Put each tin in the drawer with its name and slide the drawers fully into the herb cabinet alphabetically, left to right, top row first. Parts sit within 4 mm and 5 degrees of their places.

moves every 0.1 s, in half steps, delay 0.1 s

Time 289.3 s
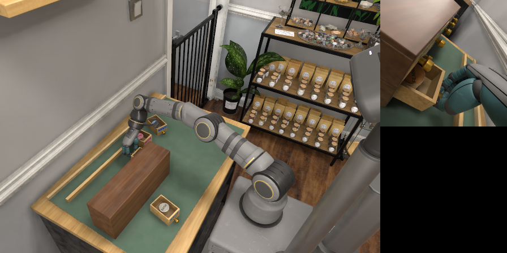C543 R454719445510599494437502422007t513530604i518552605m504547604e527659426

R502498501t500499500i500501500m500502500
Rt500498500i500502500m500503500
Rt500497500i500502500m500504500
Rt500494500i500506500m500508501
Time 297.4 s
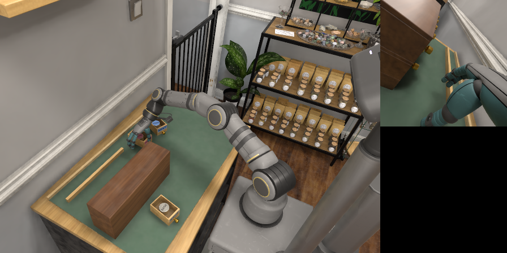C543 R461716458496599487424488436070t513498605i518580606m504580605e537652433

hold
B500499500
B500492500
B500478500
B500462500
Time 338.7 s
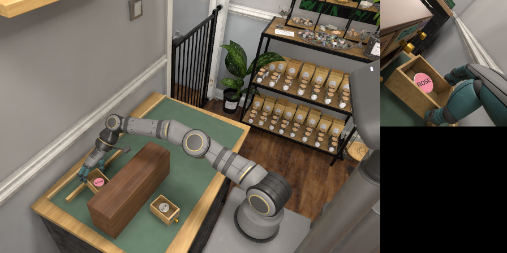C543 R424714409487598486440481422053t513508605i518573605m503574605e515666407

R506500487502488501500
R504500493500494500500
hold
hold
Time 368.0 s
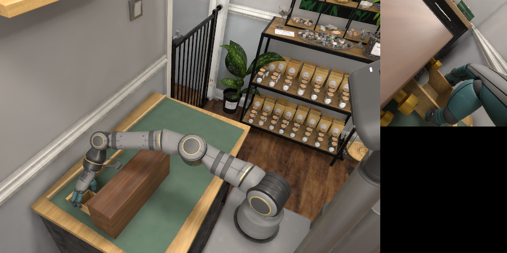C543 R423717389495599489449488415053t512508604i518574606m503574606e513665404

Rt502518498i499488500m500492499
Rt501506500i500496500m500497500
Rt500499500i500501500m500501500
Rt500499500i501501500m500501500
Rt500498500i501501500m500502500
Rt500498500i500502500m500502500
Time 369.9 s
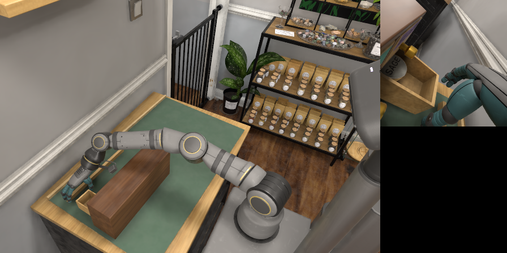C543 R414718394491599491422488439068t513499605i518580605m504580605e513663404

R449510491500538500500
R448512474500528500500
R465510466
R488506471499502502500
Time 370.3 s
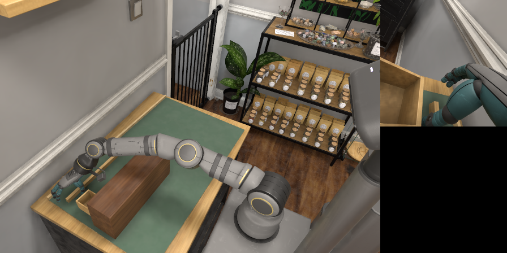C543 R407720392490599493412488454068t513499605i518580605m504580605e510664399

R509500479496494502500
R518494483490488501500
R523490484484482499500t501499500
R525488483478478498500
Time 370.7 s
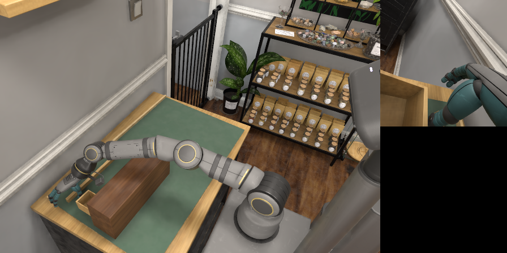C543 R408719388490599488414486450065t510502605i518580605m504580605e510665399

R525490487478480498500t504496500
R521494490479482499500t504496500
R514496493486488500500t505496500
hold
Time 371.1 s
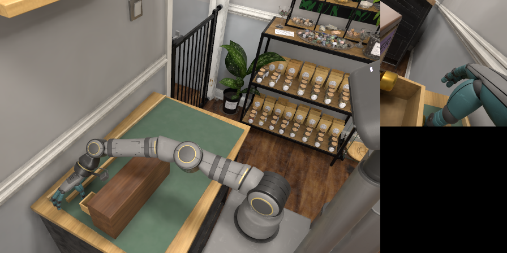C543 R411718385493597475420480443068t511500605i518580605m504580605e510669399

hold
hold
Rt505497499
R502498501499502497500
R498490503499508497500
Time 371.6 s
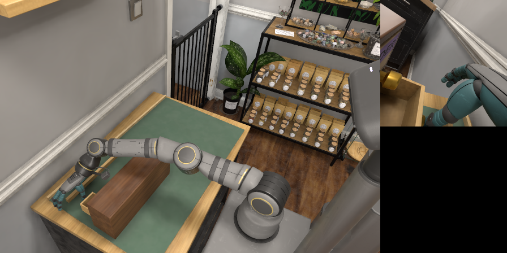C543 R411718385493596474421479443068t513499605i518580605m504580605e510669398

R495476508498514496500t502499500
R498458506498516496500t500501500
R506446502496514495500t498502500
R520448491495508497500t497502500e534452543
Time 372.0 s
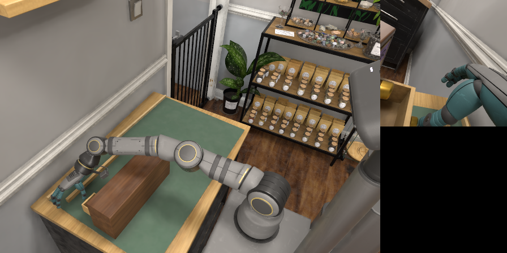C543 R411714385494596473417480449070t516497604i518580605m504580605e511664401

R534460484494506498500e542452553
R540480478496504500500e546456551
R542496479495504497500
R531514485495504497500
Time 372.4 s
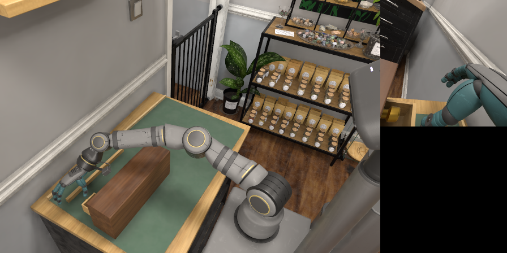C543 R416708382494595471414480453069t513499604i518580605m504580605e518656409

R519524493494504498500
R506524499496504500500
R495520504498504499500
R486512510498506499500
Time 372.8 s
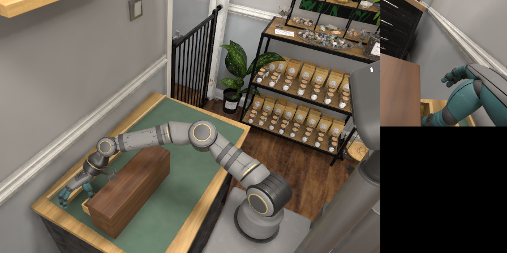C543 R419711381494595468413479455069t513499604i518580605m504580605e520657411

R481508514497506498500
R479504517495508497500
R479504517495508497500t497502501
R479504517495508497500t493504501
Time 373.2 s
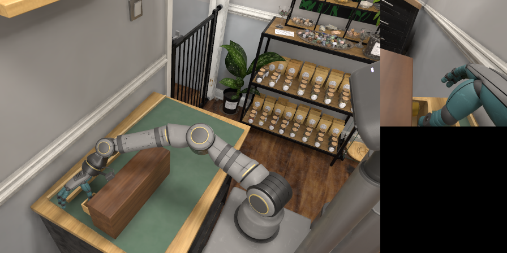C543 R417712382494594467411480459071t518496604i518580605m504580605e518659410

R480506516495506497500t491506501
R481506514497504498500t490509502
R484506514t488511502
R488504511499502502500t487513502
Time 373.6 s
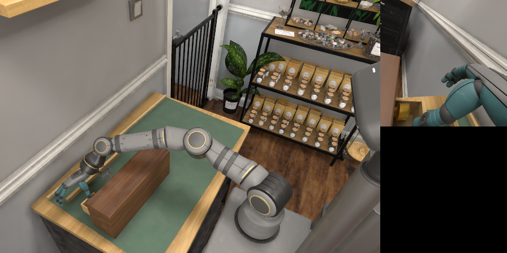C543 R414713384495593464409482464076t523491603i518580605m504580605e515662407

R492500509499500502500t486515502
R498498503493500496500t484516501
R501498503488500490500t483517501
R506498502479502481500t482518500
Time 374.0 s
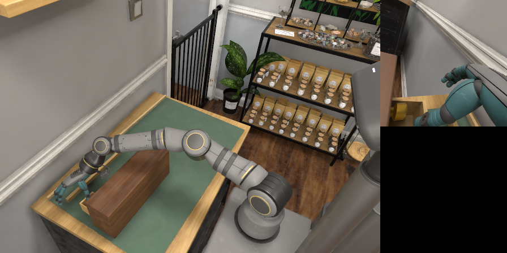C543 R414713385497592462408482465073t519494604i518580605m504580605e515662406

R513500499472502477500t484516499
R517500496467504474500
R518500498465504473500
R521502497465506473500t494508500
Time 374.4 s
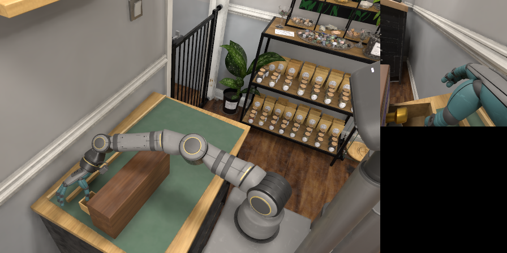C543 R416713384506586450405489470064t507503604i518580605m504580605e513665405

R522504495465506473500t498504500
R522504495467508474500t500500501
R520506494468508477500t508492501
R518506495474508481500t510490501
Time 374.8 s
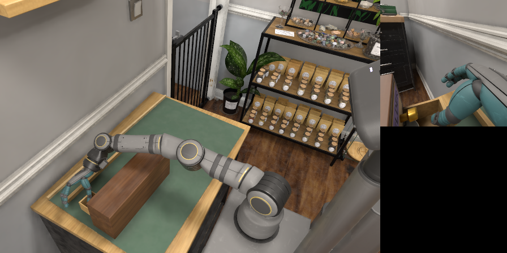C543 R420713382517570431403500476058t502509604i518580605m504580605e512671403

R515506495482506488500t509491500
R511500498490504493500
hold
R502498501
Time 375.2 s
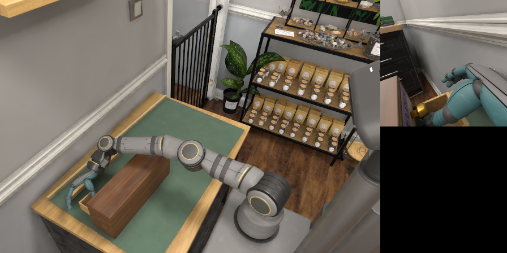C543 R423714381519561423402504479067t512500605i518580605m504580605e514672405

hold
hold
R497498501508498505500
R494494501516494513500
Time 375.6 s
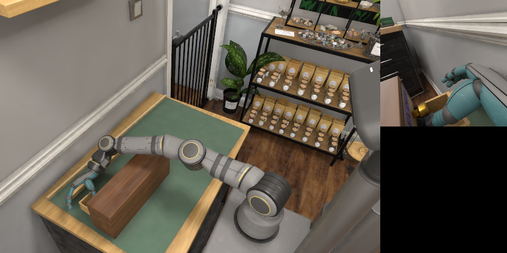C543 R423714381519561423402504479068t512499605i518580605m504580605e513672405

R492490502525490521500
R492488502529488526500
R493490500532488528500
R493492500534488529500
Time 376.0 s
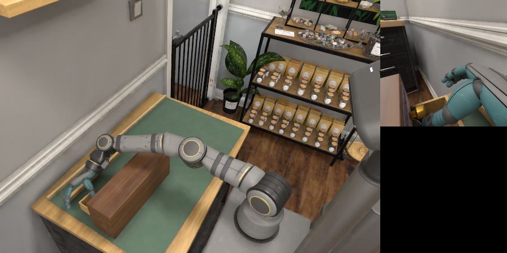C543 R421713382515573434404496474068t512499605i518580605m504580605e514667407

R494494498536488528500
R494494498536488528500
R496496495536488528500
R498496496536488528500
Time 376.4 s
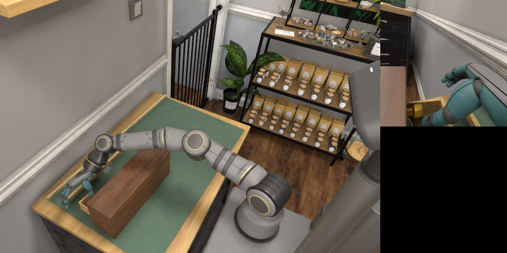C543 R420712382507586450407488466068t512499605i518580605m504580605e516662408

R498498496536488528500
R497498498536490528500
R496500500534494525500
R493502500532496521500
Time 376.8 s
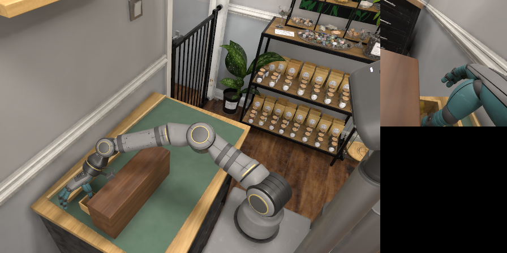C543 R419712382495595470412481456068t512499605i518580605m504580605e519656410

R491502503522498514500
R487500506
R485498509
R485498509
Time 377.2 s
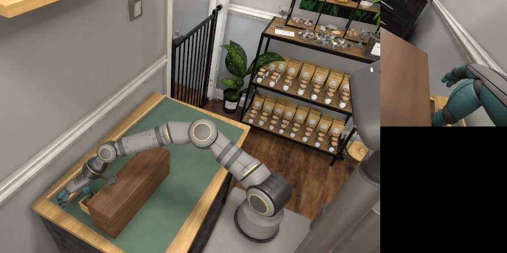C543 R416713383486598484415480451068t513499605i518580605m504580605e519653409

R486498507
R487498508
hold
Rt498502500
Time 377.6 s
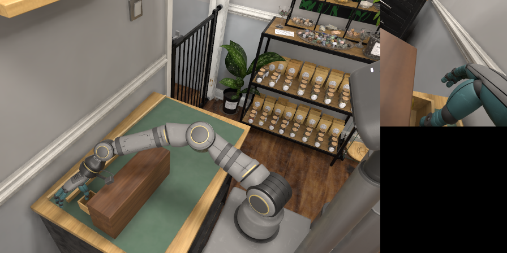C543 R414713384486598484415480452070t514498604i518580605m504580605e518655408

Rt497502500
Rt497502500
Rt497502500
Rt497503500
R501500498t497503500
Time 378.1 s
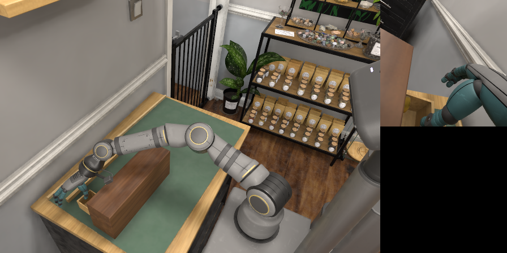C543 R414713384486598484415480452069t514498604i518580605m504580605e518655408

R503500495t496503500
R503498495
R502498494
R499498497
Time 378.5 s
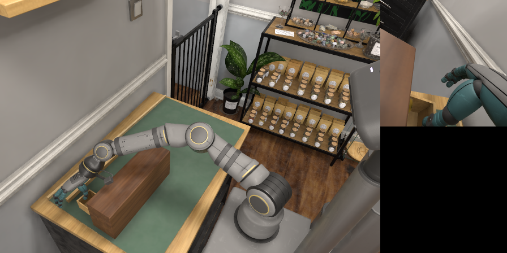C543 R414713384486598484415480452068t511500604i518580605m504580605e518655408

R497498498t500501501
R496498502
R494498501t501500501
R495500504t501501500
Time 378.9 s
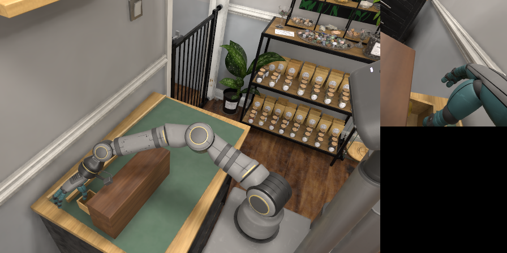C543 R413713383486598484415480452068t511499605i518580605m504580605e517655408

hold
hold
hold
hold
R503502499507498504500
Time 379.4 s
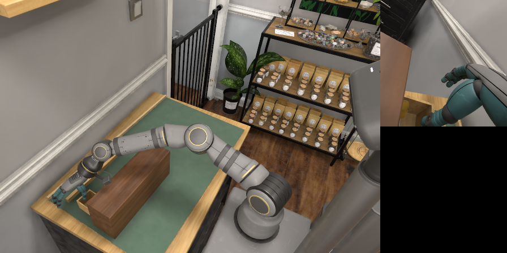C543 R413713383486598484415480452069t513499605i518580605m504580605e517655407

R508502498513496509500
R511504498522496514500
R511504502522496517500
R505504503516496513500
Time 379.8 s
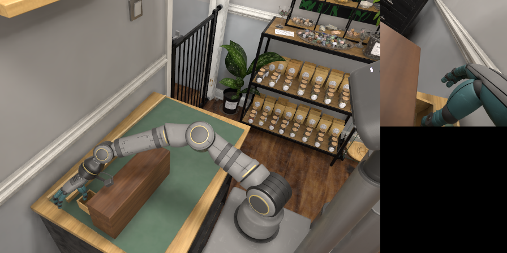C543 R414713383480598492417479448067t513500605i518580605m504580605e519651408

R500502504
R495500504
R495500504502500501500t498500499
R495500504
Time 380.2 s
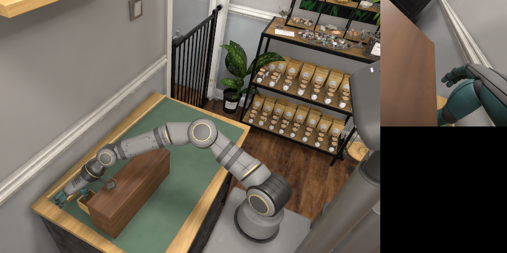C543 R414714384477597497418479446068t514499605i518580605m504580605e519651408

R498500503500500500500t496501500
R498498503493500496500
R500496504485502490500t495501500
R501496506475504484500
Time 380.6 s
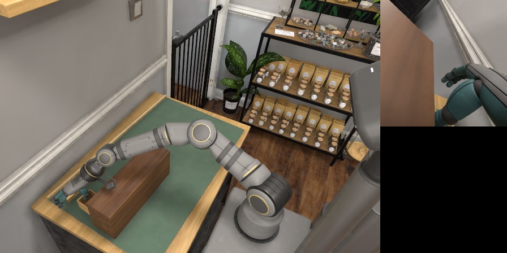C543 R414714384478597496418479447069t515499604i518580605m504580605e519652408

R503494507468504479500t494501500
R503494507464506479500t495501500
R504494505463506476500
R505498503464508474500
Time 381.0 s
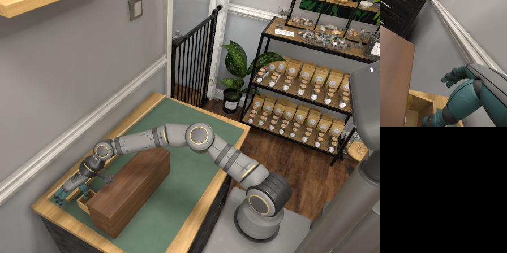C543 R414713384487597481415479452068t511499604i518580605m504580605e518656408

R508498503465510473500t500501500
R509500501468512472500t503500500
R509500501468512472500
R509502501468510472500t503499500
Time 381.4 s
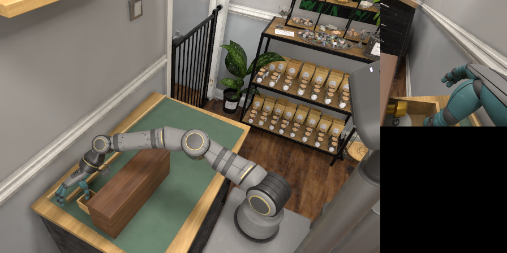C543 R416713384502591459408485463067t511500604i518580605m504580605e514663406

R509502501465510473500
R512502500466510475500
R513504499466512475500
R516504498465512477500
